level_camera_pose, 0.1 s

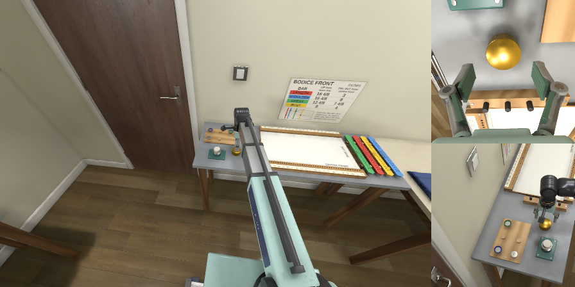R 134 717 698, 0 100 0, 13 0 99, 76. Camera 792, 0 71 70, 100 0 0
R533679424500600500513500599076

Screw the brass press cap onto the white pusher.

R533684424
